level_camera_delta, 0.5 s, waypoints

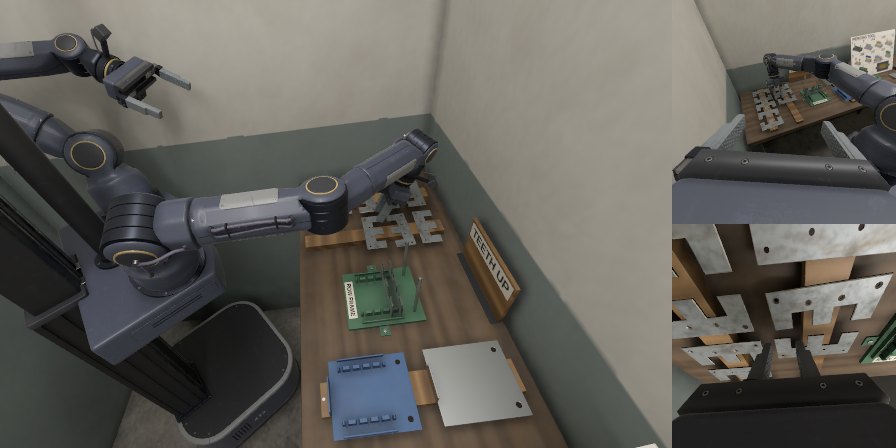R 74 612 652, -42 91 -4, 8 -1 -100, 33. L -412 267 724, 88 43 -20, -29 14 -95, 110. Base. Camera 1508, -6 70 71, 100 8 0

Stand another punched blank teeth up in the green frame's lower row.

R496524500500500500467 L500500500500500500500 B500500500
